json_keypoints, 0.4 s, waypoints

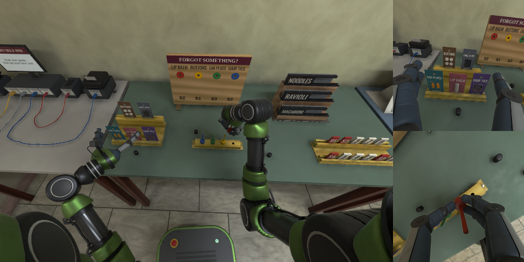R 539 -171 114, 21 -9 -97, -62 -78 -6, 9, tips 0 -13 144, 12 13 146, -12 14 147. L 486 281 182, 98 -8 -17, -8 -100 0, 126, tips 0 75 145, 12 -74 147, -12 -74 147. Base. Head -3 54. Camera 106 -3 703, 59 -3 -81, -5 -100 0
{"right": {"points": [514.1, -160.0, 231.2, 548.3, -159.3, 115.2, 529.9, -182.2, 113.4], "thumb": [0.0, -12.8, 143.9], "index": [11.5, 13.2, 146.2], "middle": [-11.5, 14.3, 146.8]}, "left": {"points": [367.7, 291.5, 202.6, 479.3, 208.7, 182.0, 491.8, 354.3, 182.3], "thumb": [0.0, 75.2, 145.4], "index": [11.5, -74.1, 146.5], "middle": [-11.5, -74.1, 146.5]}, "base": [0.0, 0.0, 0.000], "head": [-0.048, 0.939]}

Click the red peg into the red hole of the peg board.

{"right": {"points": [522.8, -49.8, 256.5, 604.0, -67.6, 169.4, 595.0, -85.2, 166.9], "thumb": [0.0, 14.9, 127.5], "index": [11.5, -11.7, 134.2], "middle": [-11.5, -11.8, 133.9]}, "left": {"points": [367.8, 291.7, 202.6, 479.3, 208.9, 181.9, 491.8, 354.4, 182.2]}, "base": [0.0, -0.2, 0.000]}
